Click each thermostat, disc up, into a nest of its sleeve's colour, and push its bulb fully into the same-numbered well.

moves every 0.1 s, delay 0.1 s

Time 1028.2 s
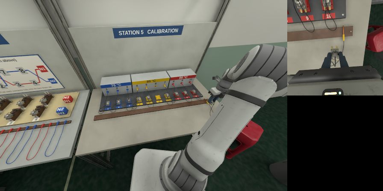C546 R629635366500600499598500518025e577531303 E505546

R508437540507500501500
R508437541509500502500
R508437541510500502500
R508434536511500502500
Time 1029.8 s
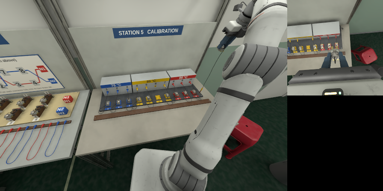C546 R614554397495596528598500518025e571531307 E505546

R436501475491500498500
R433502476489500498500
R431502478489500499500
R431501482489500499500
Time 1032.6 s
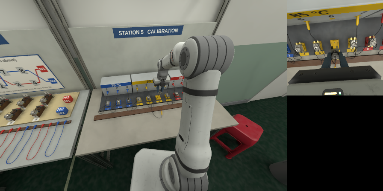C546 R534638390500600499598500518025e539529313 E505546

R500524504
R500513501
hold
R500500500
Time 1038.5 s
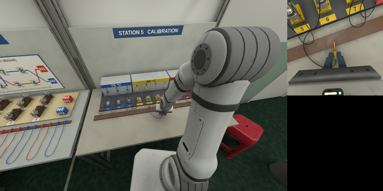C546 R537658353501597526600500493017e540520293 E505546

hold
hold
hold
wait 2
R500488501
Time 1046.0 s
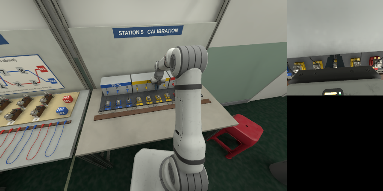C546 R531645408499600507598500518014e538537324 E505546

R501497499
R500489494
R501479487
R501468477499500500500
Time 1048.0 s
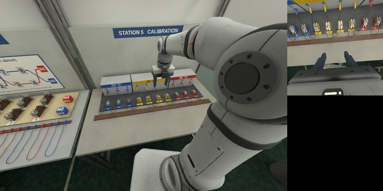C546 R528597363500600500598500518060e541515273 E505546

hold
hold
hold
hold
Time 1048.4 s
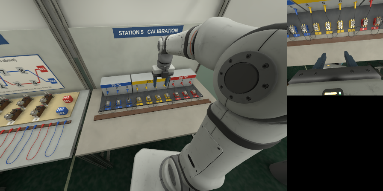C546 R528597363500600499598500518060e541515273 E505546

hold
hold
hold
hold
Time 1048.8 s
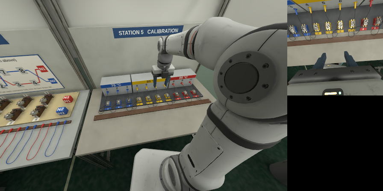C546 R528597363500600499598500518060e541515273 E505546

done
